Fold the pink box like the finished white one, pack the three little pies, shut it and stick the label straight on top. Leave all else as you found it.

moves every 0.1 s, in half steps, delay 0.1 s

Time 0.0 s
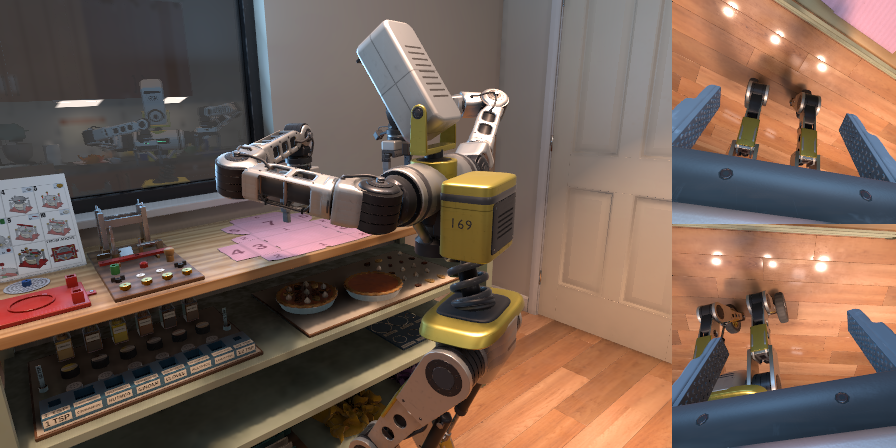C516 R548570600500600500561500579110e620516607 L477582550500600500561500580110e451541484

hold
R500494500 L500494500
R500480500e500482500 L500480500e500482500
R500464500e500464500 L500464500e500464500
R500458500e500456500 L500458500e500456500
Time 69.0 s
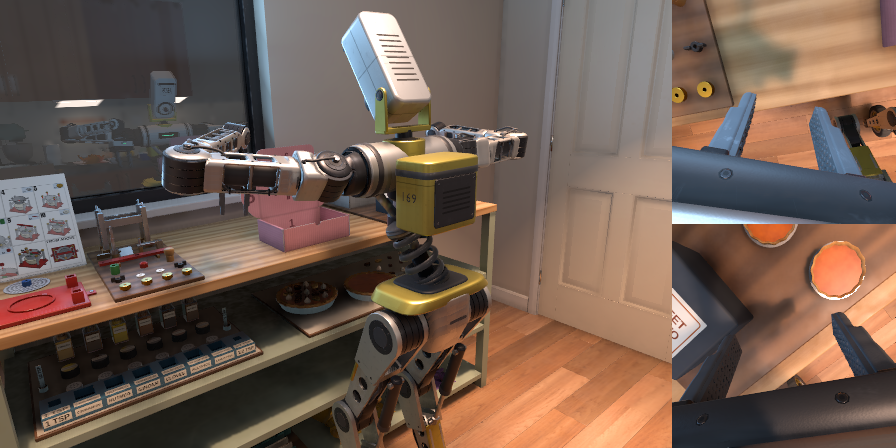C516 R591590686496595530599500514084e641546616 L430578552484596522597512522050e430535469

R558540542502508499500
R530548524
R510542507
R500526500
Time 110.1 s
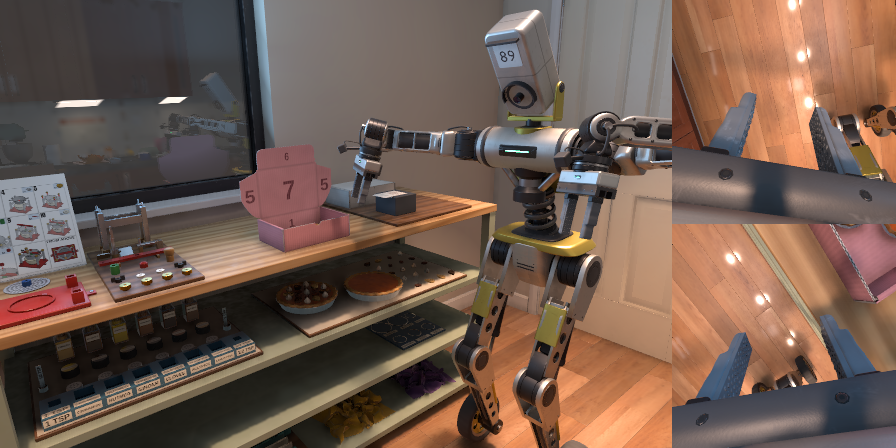C516 R518580591472596498469493595064e542542663 L623578474478596484479512597050e706535474

R594474449504426500500
R587476455504432500497
R576480459504440500500
R559484469503454501497
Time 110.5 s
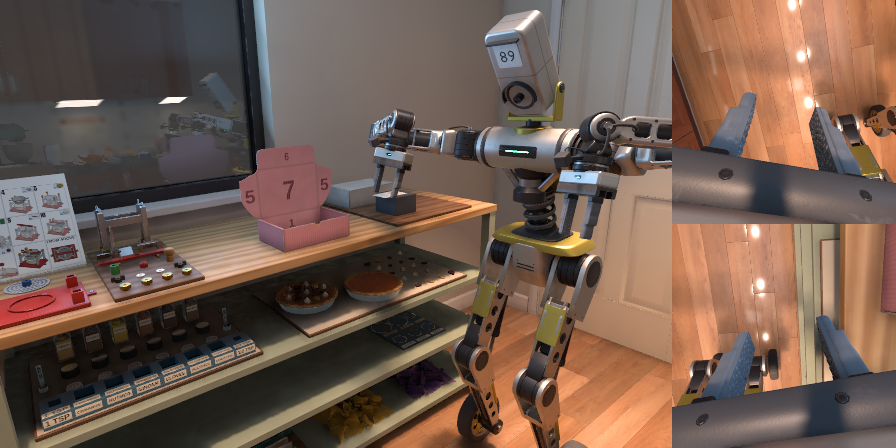C516 R538575581475596487426489566058e540538658 L623578474478596484479512597050e706535474

R541488479502468499500
R521492488502482499497
R507498497
R502500499500500500497
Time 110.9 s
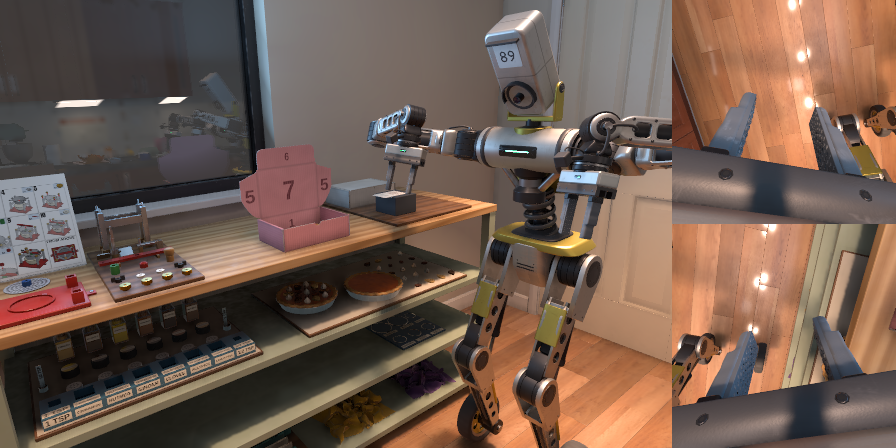C516 R545572577477596484413488548052e539536653 L623578474478596484479512597050e706535474

hold
hold
B504500500
B510500500
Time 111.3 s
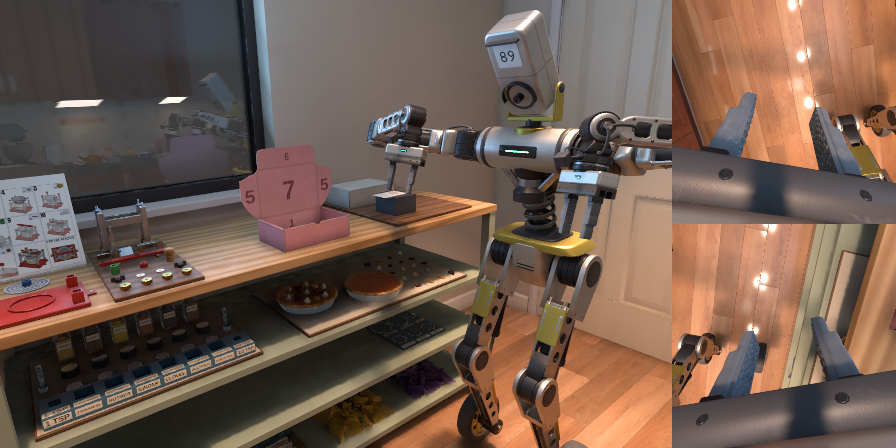C516 R545572577477596484414488549049e539536653 L623578474478596484479512597050e706535474

B519500500
B527500500
R497502499 B535500500
B542500500
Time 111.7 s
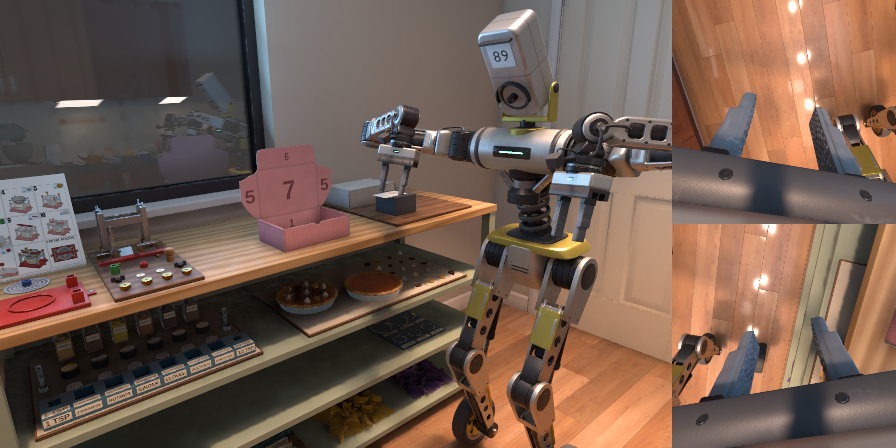C516 R538572571477596484414488549049e533536649 L615578469478596484479512597050e700535470

B549500500
B555500500
B560500500
B564500500
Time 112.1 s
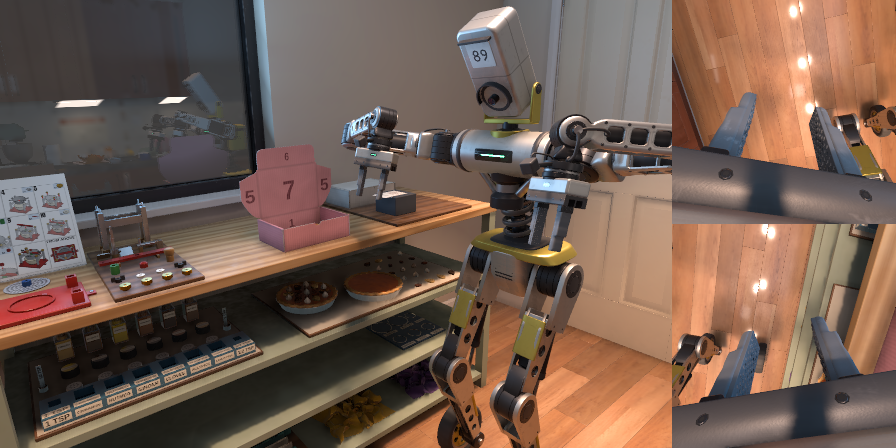C516 R520573558477596484414488549049e516536637 L598578456478596484479512597050e683535458

B567500500
B569500500
B570500499
B570500499
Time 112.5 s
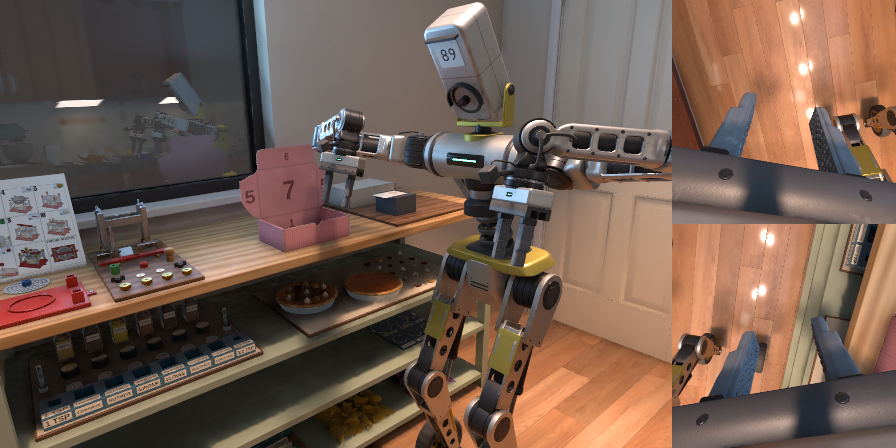C516 R496573541477596484414488549049e493536620 L574578438478596484479512597050e660535440

B570500500
B568500500
B565500500
B560500500
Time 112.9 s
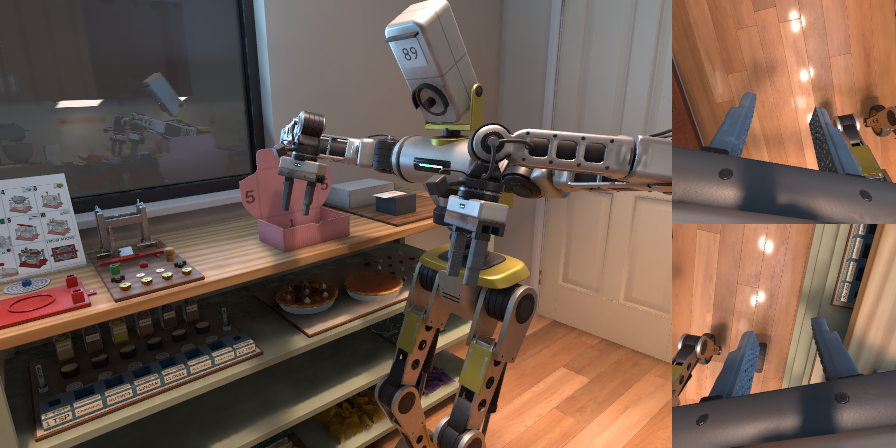C516 R472573523477596484414488549049e469536602 L549578420478596484479512597050e635535422

B555500500
B550500500
B544500500
B537500500
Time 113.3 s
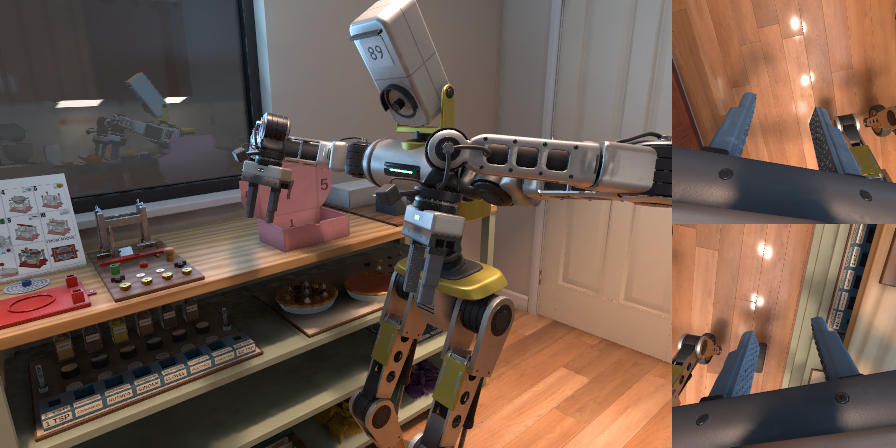C516 R453573509477596484414488549049e449536587 L530578406478596484479512597050e615535408

B529500500
B521500500
B513500500
hold
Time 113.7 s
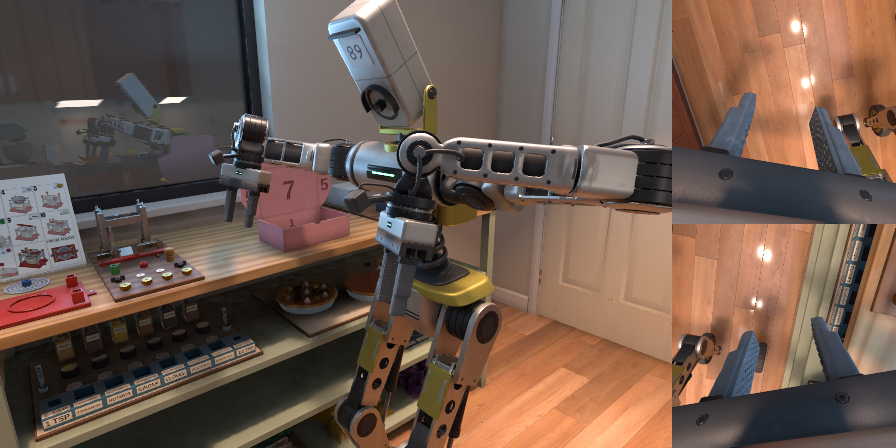C516 R443573502478596484414488549049e438536579 L521578399479596484479511597050e604535400

B500500496
B499500490
B499500483
B499500477
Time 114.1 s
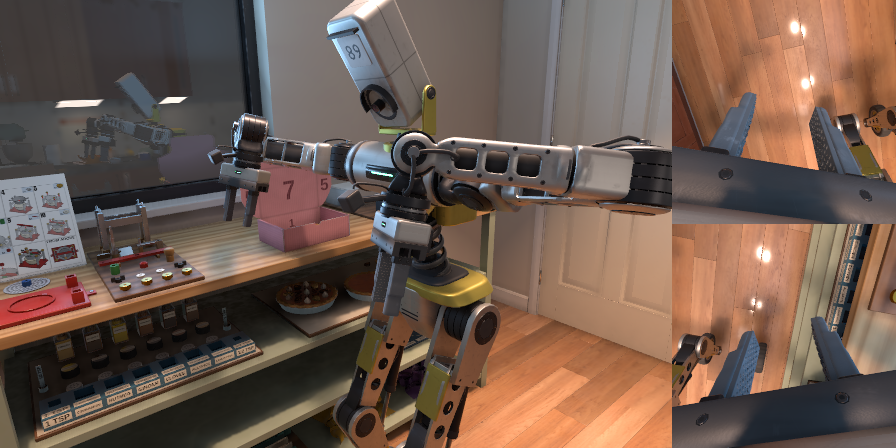C516 R443573504477596484415488551049e438536580 L518578400478596484481512597050e602535398

B499500471
L498500501 B499500465
R498500501 B499500459
B498500453
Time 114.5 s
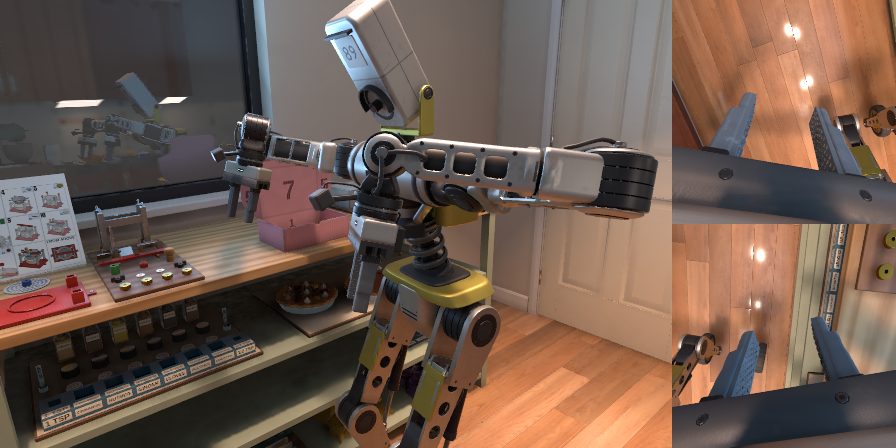C516 R443573515476596487420488559049e444536590 L507578404477596486490512599050e592535395

R501500502 B497500448
B497500443
B497500438
B497500433
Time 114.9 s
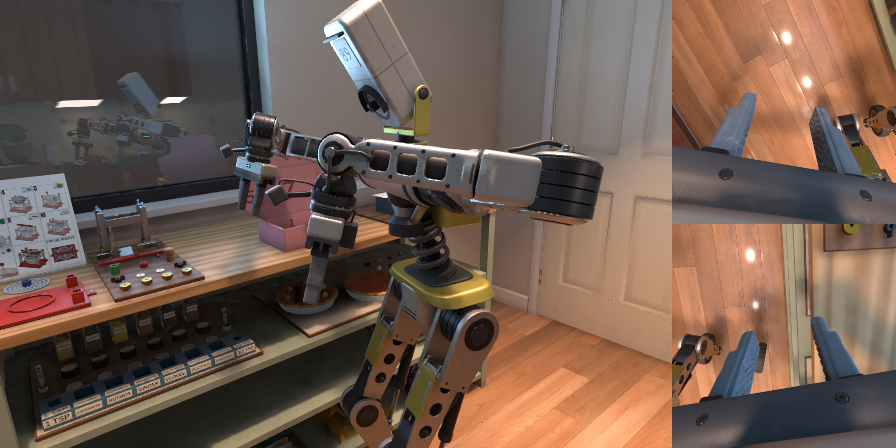C516 R444573533474596491430488571049e457536606 L490578413475596490506512599050e573535390

B497501429
R501500502 B497501426
L500500500 B497500424
B497500421
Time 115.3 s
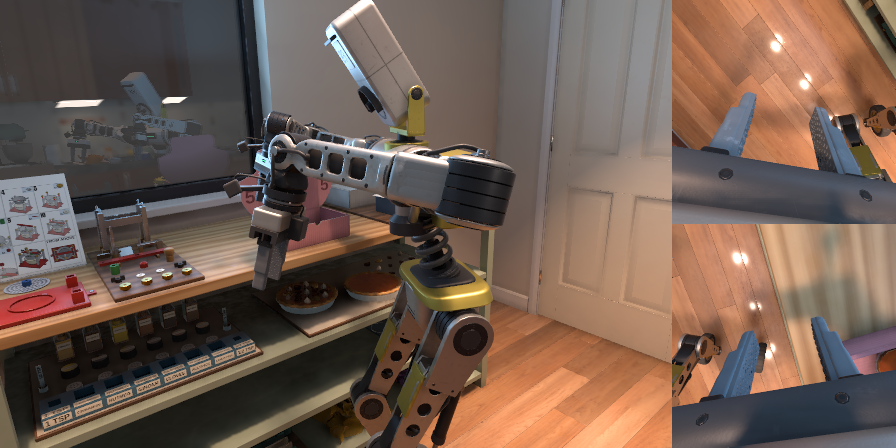C516 R451573556472596497447488584049e479536624 L470578429473596496528511595050e546535389

L499498503 B496500418
B496500417
B496500416
B496501415
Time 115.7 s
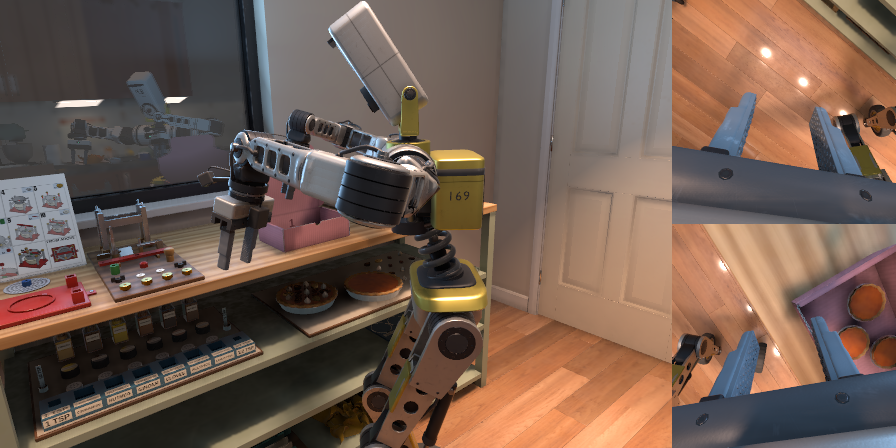C516 R465573581472596503470488595049e509536640 L452578453473596503550512586050e516535395

B496501415
B496500416
B496500417
B496500418
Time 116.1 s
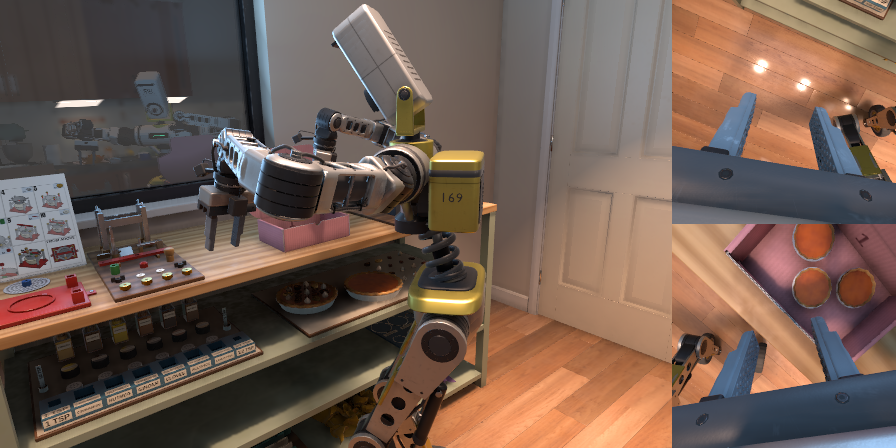C516 R485573601474596510495488599049e542536647 L440578481475596509570511570050e487535409

B497500420
B497500422
B497501425
B496501429
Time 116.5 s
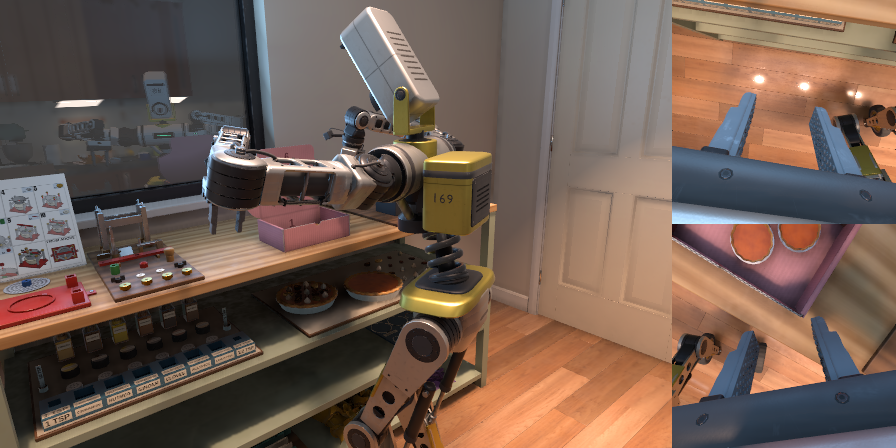C516 R508573615478596516519488597049e575536646 L435578509478596515585512551050e464535428

B497500433
B497500437
L500500500 B497500441
B498500446
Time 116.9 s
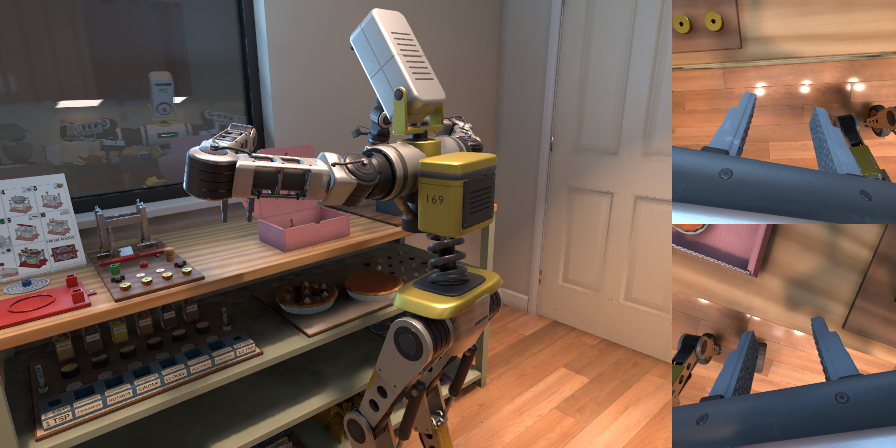C516 R530573622481596520538488592049e602536639 L437578533481596519594512533050e448535448

B498500451
R498500501 B498500457
L499500498 B498500463
B499500469
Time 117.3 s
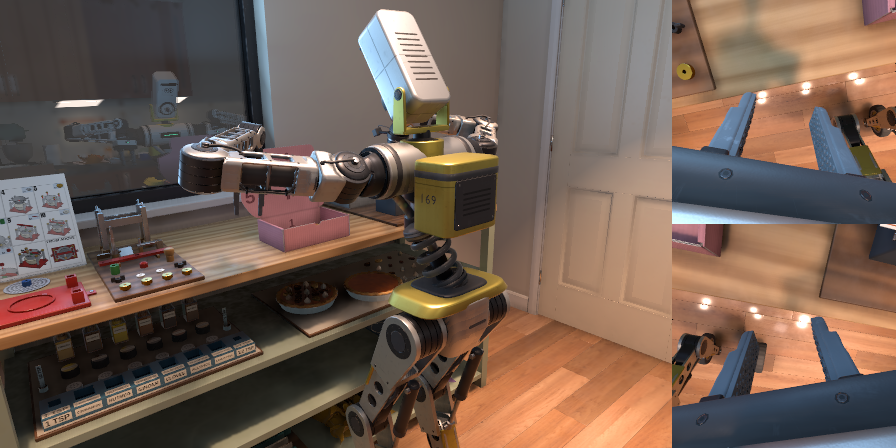C516 R545573625484596523551488585049e620536630 L441578549484596522597512519050e440535465

R498500501 B499500475
B499500482
R497500499 L499500498 B499500489
B500500495
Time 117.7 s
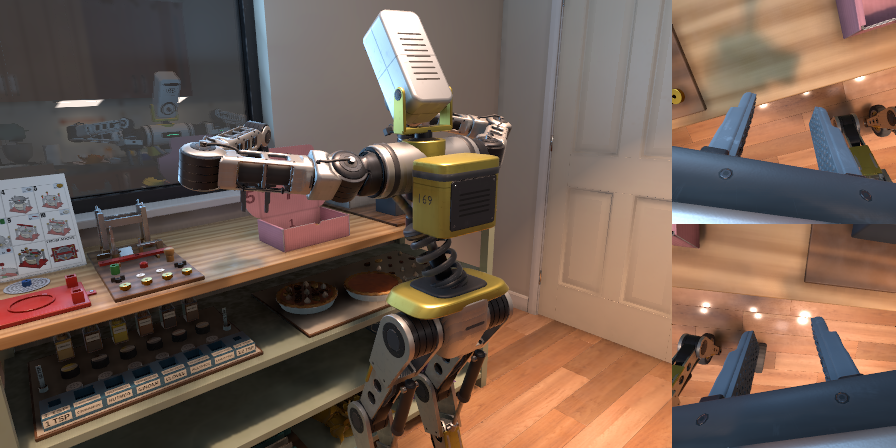C516 R553573625486596524556488582049e629536624 L444578557486596523599512513050e436535474

hold
hold
hold
hold
R482500513499492503500 L491492519501508497500
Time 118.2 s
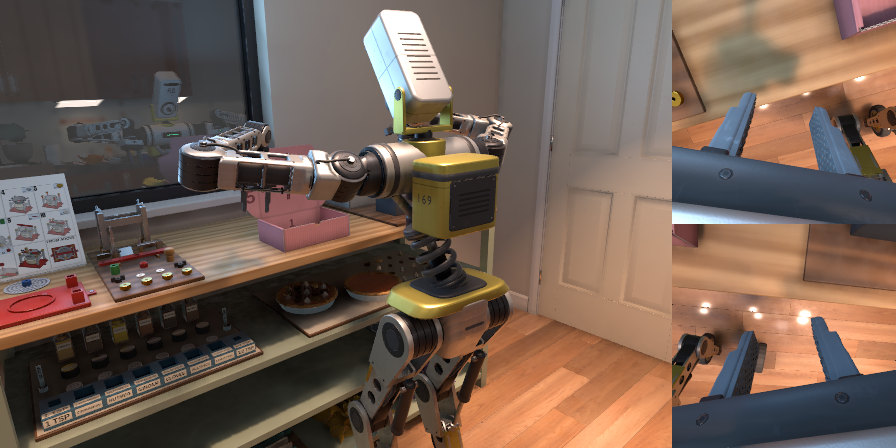C516 R553573625486596524557488581049e630536624 L444578557486596523599512512050e436535475

R459500527497482508500 L479480542505516496500
R436500544494472511500 L467470567506526493500
R419500554493464514500 L459462584509532491500
R409498561492460517500 L452456594511536491500
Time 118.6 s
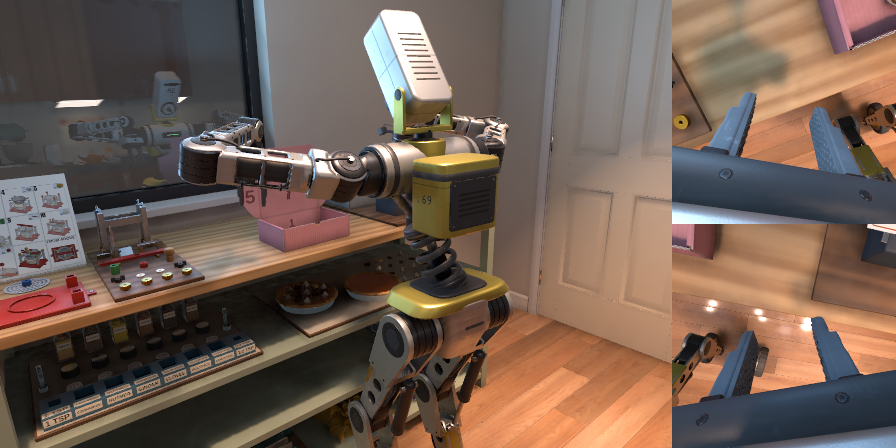C516 R545572630479596520547492588049e626538625 L439574566492596527600508501050e435532480

R403498563493458518500 L452454598509540490500e499462581
R401498564494456520500 L456454603507540492500e503464599
R402496566495456522500 L459458604508540494500e510470610
R403490567495456528500 L467468598503536497500e517482617
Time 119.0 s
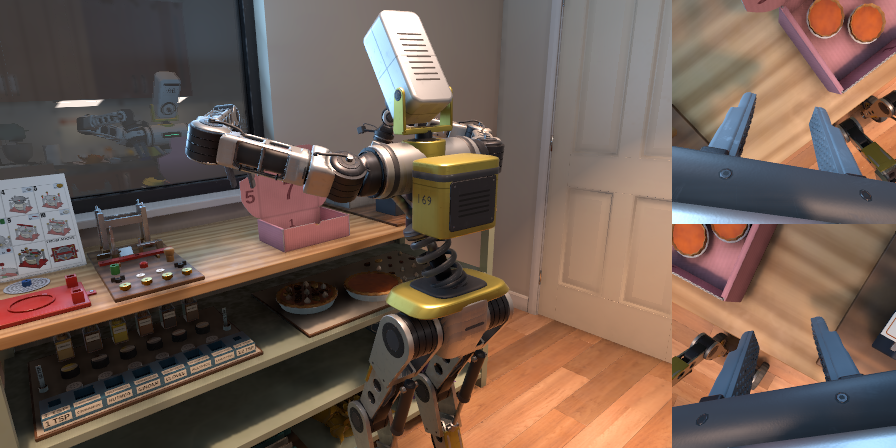C516 R525572644463593505518502598049e613541629 L430564587508594533596501473050e435524498

R409484565497456538500 L477474585500530500500e524490617
R425478558501464546500 L486482566498524501500e527498595
R444474547503472545500 L492488545499516503500e524498568
R463476534501480537500 L495494522501508502500
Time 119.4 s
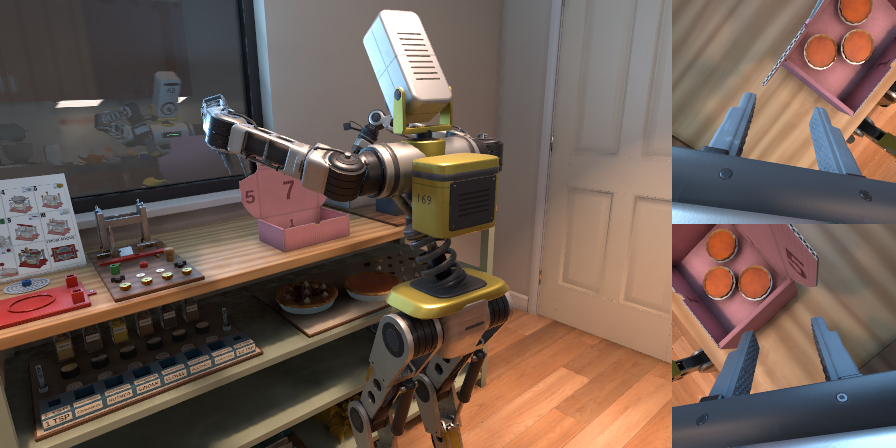C516 R506569657442580488486505599049e599546630 L424559605517594530587500451050e439521522

R475484522501486528500 L498498505
R487492510
hold
hold
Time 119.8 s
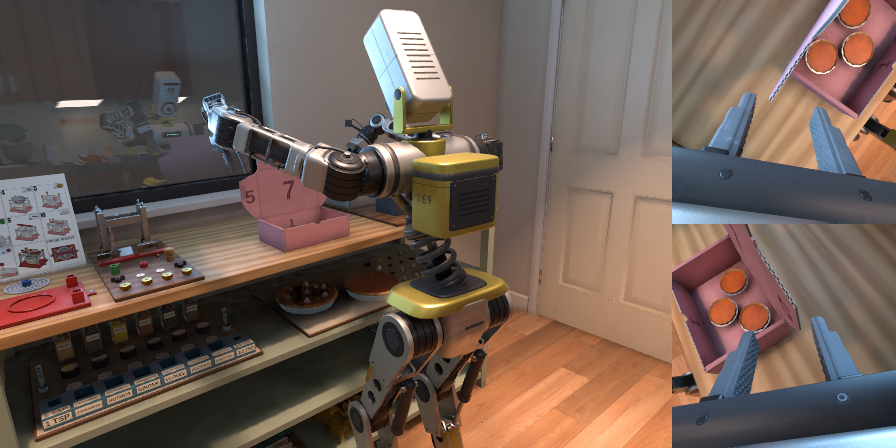C516 R500566663428567481474500597049e594549630 L424558608518594530585500448050e441521527

hold
hold
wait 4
R485512496 L501518506
R470524492499500503495 L504538514500500500493
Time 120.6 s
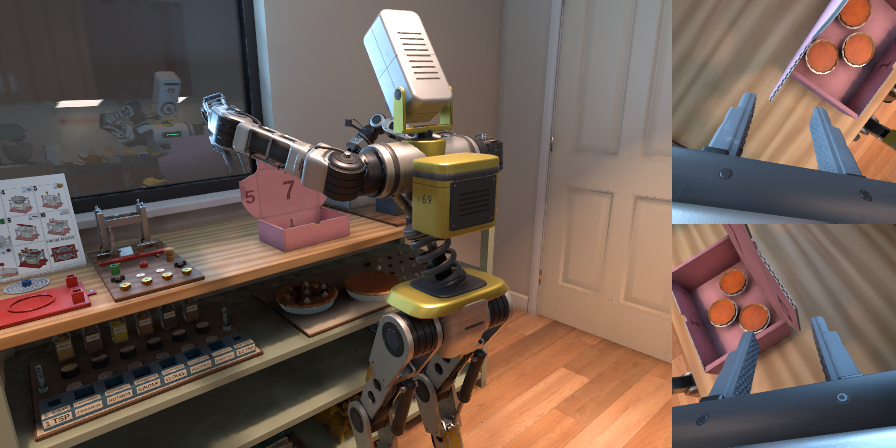C516 R500565663428567481475500597049e594549630 L424558608518594530585500448050e441521526

R462534489 L507548516
R465534491500500500492 L508546514500500500487
R473526493 L507536510
R482518493500496500484 L505526506500502500484
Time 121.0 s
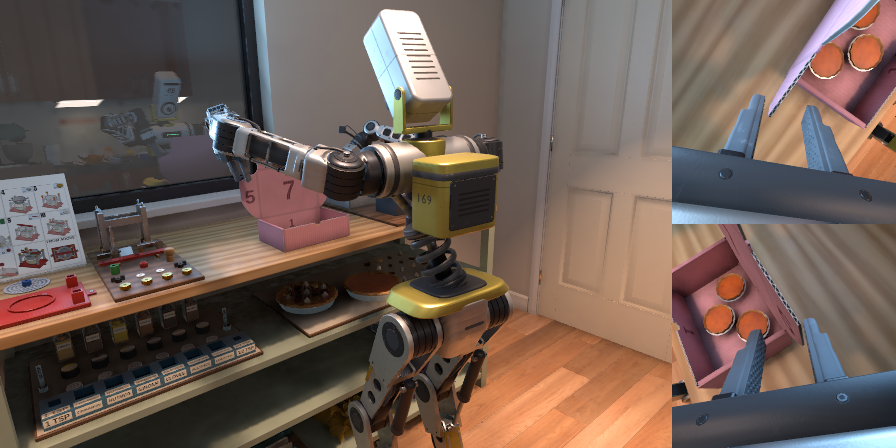C516 R493572661428566481474500597036e589552629 L425567611518594530585500448036e440525528

R495510489501482502500 L508512499501518502500
R506502484503474503480 L515504489503528503480
R508500483503496501500 L513500485503506501500e493492475
R506500484502526499500e555504510 L512500488500474500500
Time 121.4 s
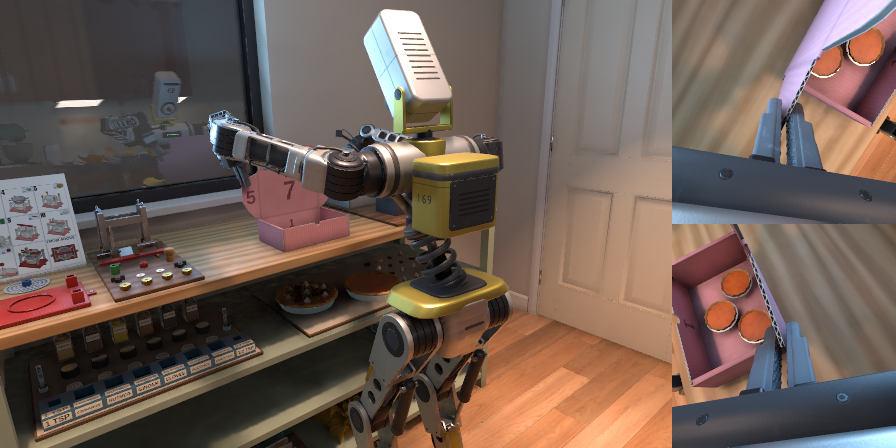C516 R491574658429566474464498593002e585553629 L427570611520594529579502439002e439527527

R507502482500544500500 L517500488500456500500
R505502478503550501500 L521500488503450501500
R504502474503554503500 L523502488505446502500
R503504472503556503500 L526502489505442502500
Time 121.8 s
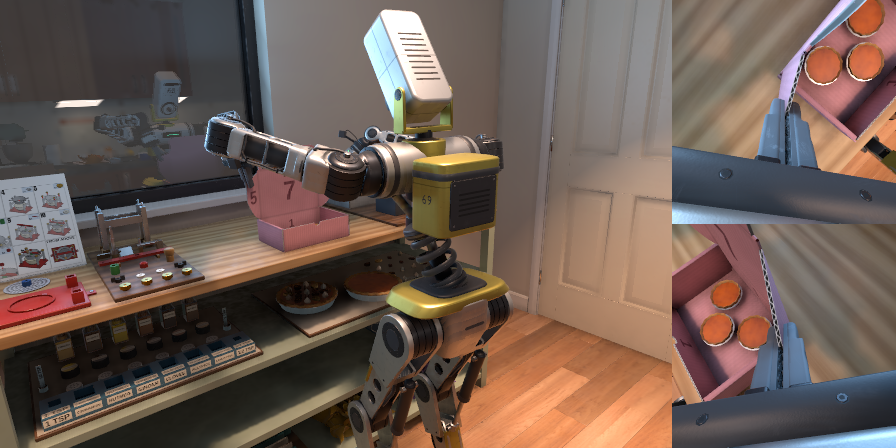C516 R493574655424565495491497600002e599554630 L431570608511593534592503462002e437524518

R501506469502556504500e514512498 L526504490506440499500e503474472
R497506469502560505500e485538496 L526504495508438499500
R493506470501564506500e461538496 L529504496508436499500
R488508473500566509500e441526496 L529506500510432498500
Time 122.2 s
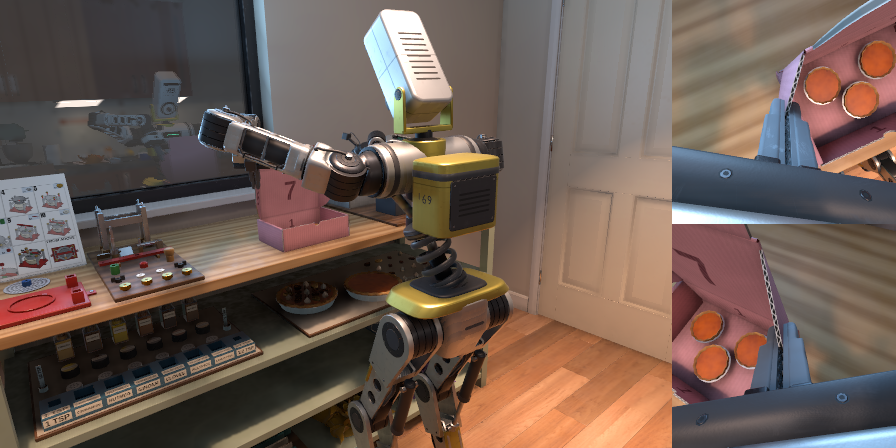C516 R493575648426561530534495594002e604557630 L436571606493591541600505506002e437519512

R486508473500566511500e420516492 L529506502510432498500
R487508475501560513500 L528506503513438499500
R489510476504552514500 L524508500515448500500e511488519
R499514478512530517500 L522514490518470507500e496510500
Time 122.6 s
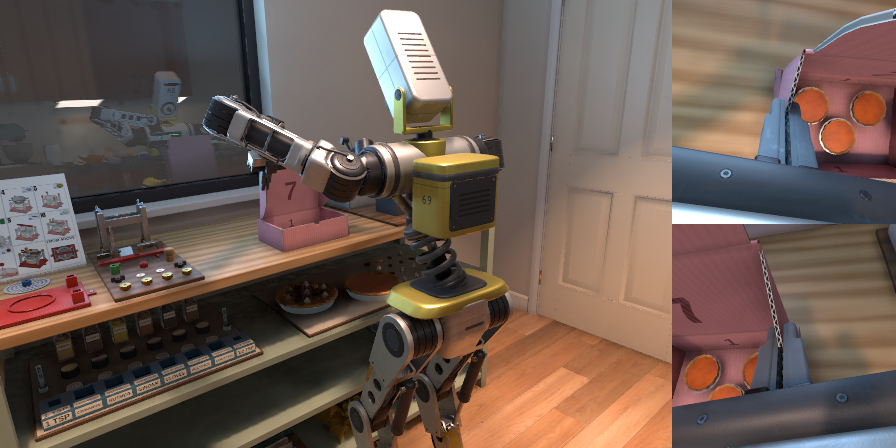C516 R491576643444554563574499567002e589561628 L442572606473587541585502552002e441513514

R511518480519508518500 L518520481522492514500e484520479
R517524479526498519500 L519526474527502521500e478534470
R519530478531496521500 L518532472528504523500e478542475
R515532480531498521500 L517534475528502525500e481542487
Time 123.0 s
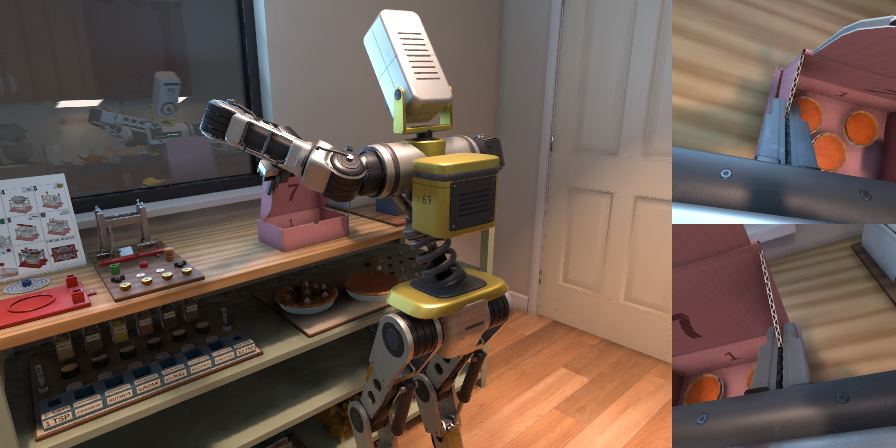C516 R492579638446536576582501557002e587568626 L447576603460576552578499562002e438516511

R512530484527500521500 L515532480527502521518e483544497
R509520490516500512500 L510522489516500512500e487532499
R503508497506500504500
hold
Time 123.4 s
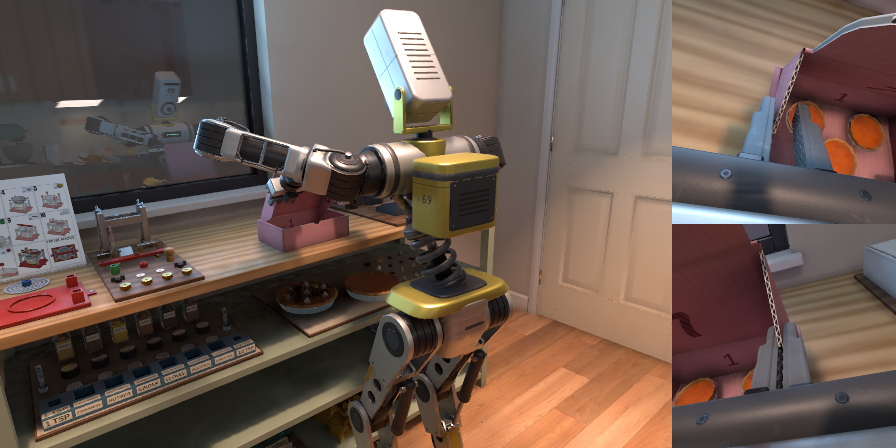C516 R495585634442512580581501559002e591575624 L450582598451557565579499561020e435525509

L499498498497502499500
L510488487488506499500
L521472473477512497500
L532446464463520497500
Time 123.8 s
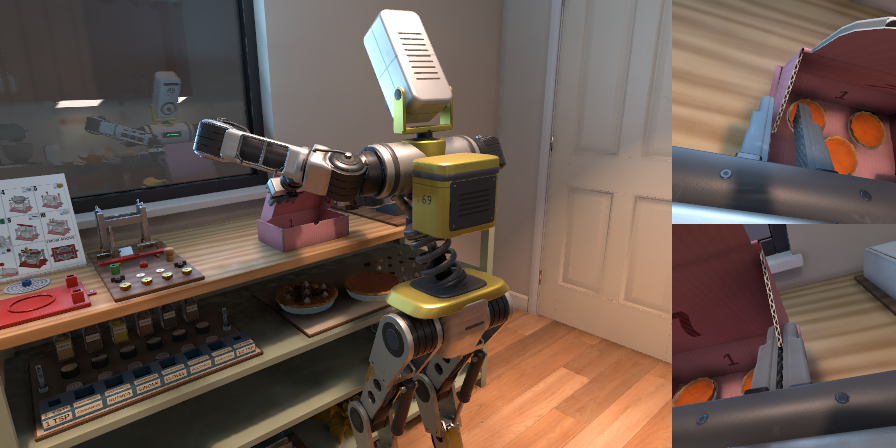C516 R495585634441512580581501559002e591575624 L451581597452560564580501560020e435525508

L539424461455524496540
L541408469453530497540
L540402482452538500540e531438497
L536412506455550507525e533446520
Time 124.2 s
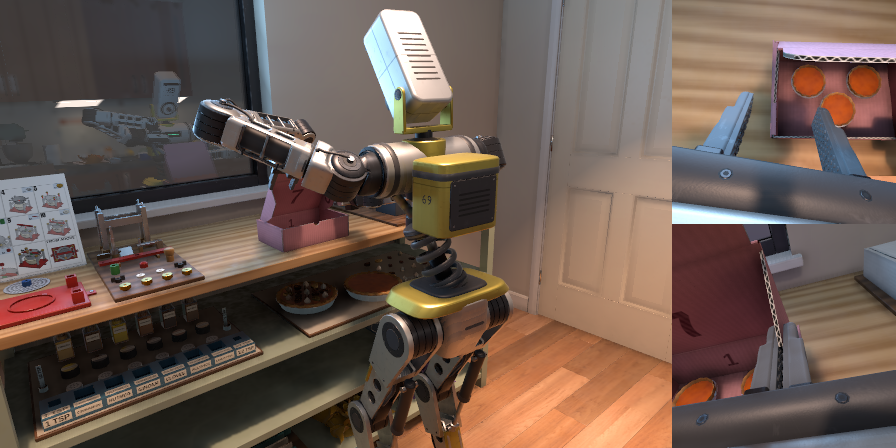C516 R495585634441512580581501559002e591575624 L458566589463578551589514542060e439514502

L527428527460560513500e529460540
L520442539463564516500
L516448545465566516500
L511464559467568515500
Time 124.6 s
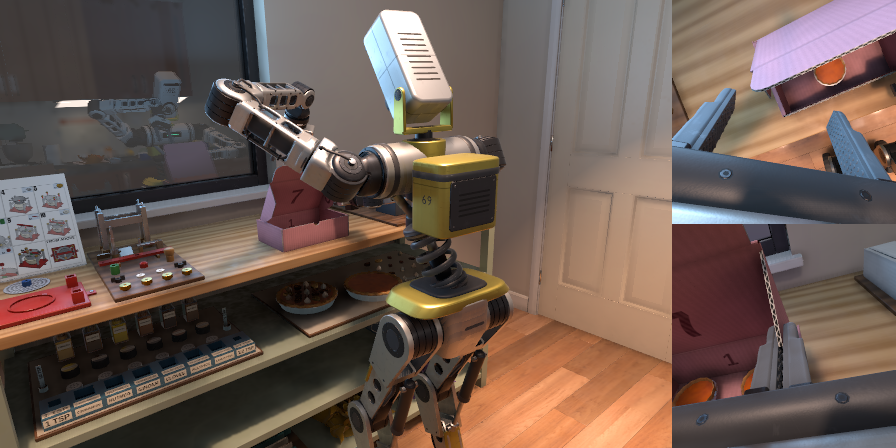C516 R495585634441512580581501559002e591575624 L465549593474589537596529496085e445504509

L503484575469568514500
L497506591473564512500e536506596
L491520598476558511500e541516598
L488524586481548506500e538524586
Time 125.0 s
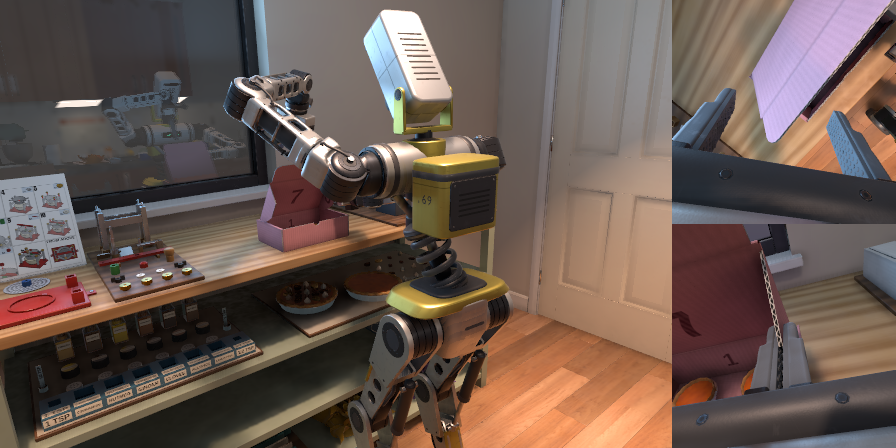C516 R495585634442512580581501559002e591575624 L466545609482595526578530445085e452504528

L490520566486536504500
L493510538495520502500
L497504512499508503500
hold
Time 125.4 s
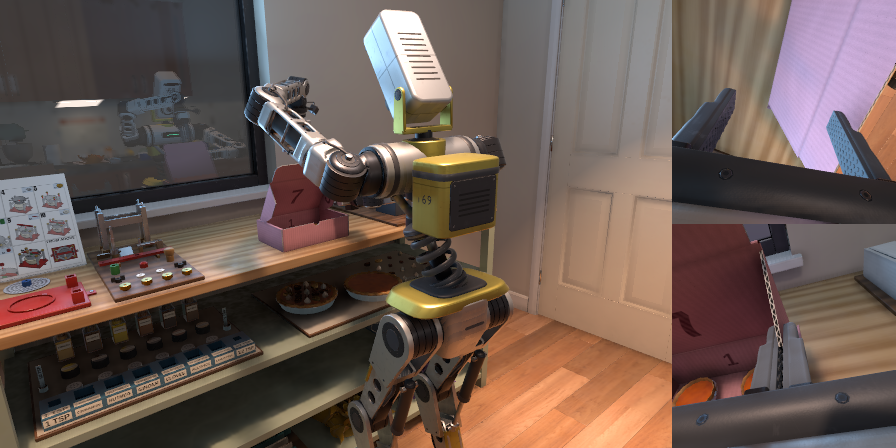C516 R495585634441512580581501559002e591575624 L465549623485597520559525423085e459508543

hold
hold
L498500501
L501508497
L506524489
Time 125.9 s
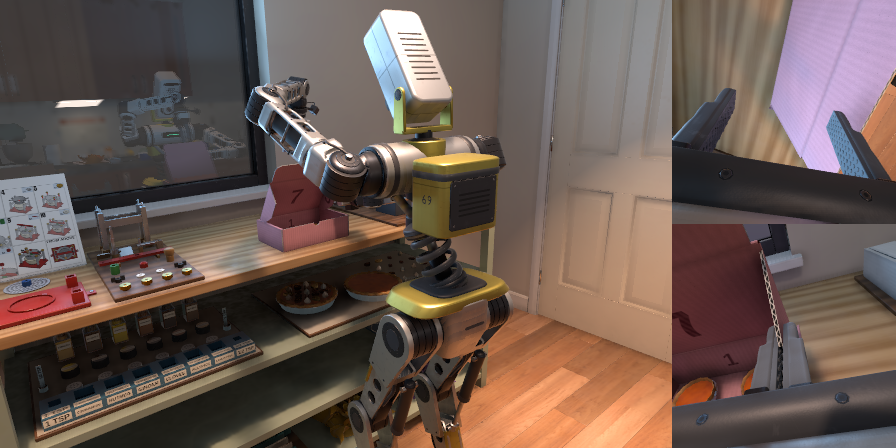C516 R495585634441512580581501559002e591575624 L464549623485597520558525422085e459508542

L511534480
L517534475
L519532474
L516538477499500498500
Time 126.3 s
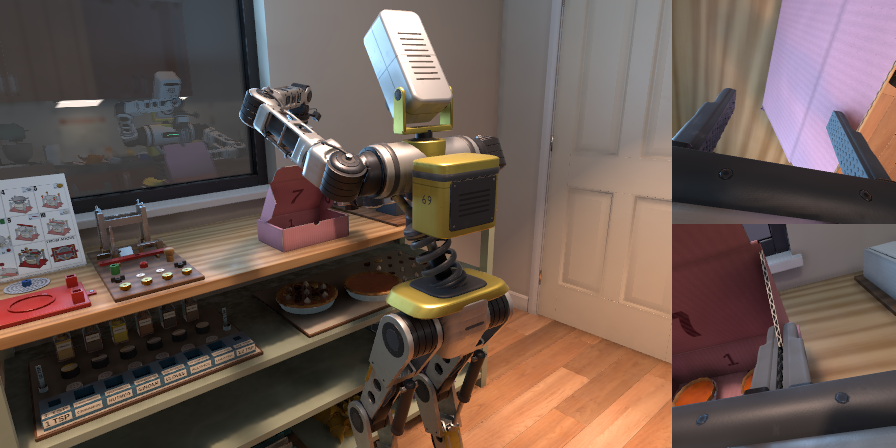C516 R495585634441511580581501559002e591576624 L467555619484597521558526423084e455510539

L512548484494502496500
L507556490490502493500e494516507
L501558497487500490504
L497556503485500491500
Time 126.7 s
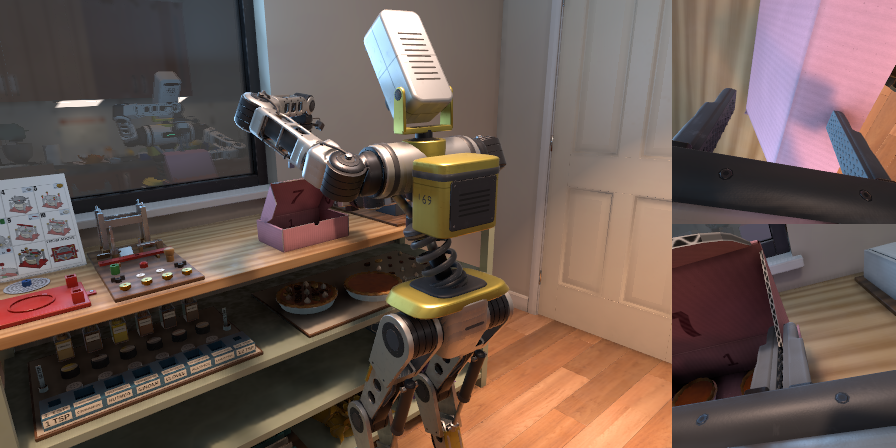C516 R495585634441511580581501559002e591576624 L469563616487598518558522422084e453512538

R499498503 L498552505484502489500
L495548504484502489500
L495540504486500489488
L497532503488500492500
